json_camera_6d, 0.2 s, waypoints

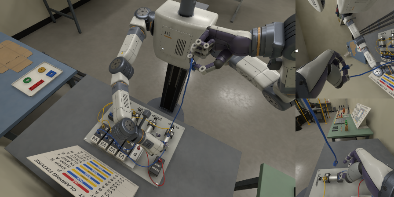R 68 192 712, 41 9 91, 66 66 -36, 20, tips 14 22 124, 15 71 125, 6 43 74, -10 41 66, -21 39 59. L 114 -88 408, -79 54 29, 35 78 -52, 2, tips 18 -33 107, 19 -56 109, 7 -45 62, -10 -43 56, -22 -42 51. Base. Camera 897, 3 -57 -82
{"right": {"position": [0.068, 0.192, 0.712], "rotation": [0.634, -0.742, -0.217, 0.655, 0.665, -0.359], "gripper": 0.020, "thumb": [0.014, 0.022, 0.124], "index": [0.015, 0.071, 0.125], "middle": [0.006, 0.043, 0.074], "ring": [-0.010, 0.041, 0.066], "little": [-0.021, 0.039, 0.059]}, "left": {"position": [0.114, -0.088, 0.408], "rotation": [0.509, 0.309, 0.803, 0.347, 0.780, -0.520], "gripper": 0.002, "thumb": [0.018, -0.033, 0.107], "index": [0.019, -0.056, 0.109], "middle": [0.007, -0.045, 0.062], "ring": [-0.010, -0.043, 0.056], "little": [-0.022, -0.042, 0.051]}, "base": [0.000, 0.000, 0.000]}

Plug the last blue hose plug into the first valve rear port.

{"right": {"position": [0.079, 0.184, 0.711], "rotation": [0.633, -0.744, -0.213, 0.661, 0.663, -0.351], "gripper": 0.020, "thumb": [0.015, 0.022, 0.125], "index": [0.015, 0.071, 0.125], "middle": [0.007, 0.043, 0.073], "ring": [-0.010, 0.041, 0.066], "little": [-0.021, 0.039, 0.059]}, "left": {"position": [0.113, -0.088, 0.408], "rotation": [0.509, 0.310, 0.803, 0.347, 0.780, -0.521], "gripper": 0.000, "thumb": [0.017, -0.040, 0.102], "index": [0.022, -0.042, 0.100], "middle": [0.007, -0.045, 0.062], "ring": [-0.010, -0.044, 0.056], "little": [-0.021, -0.041, 0.051]}, "base": [0.000, 0.000, 0.000]}
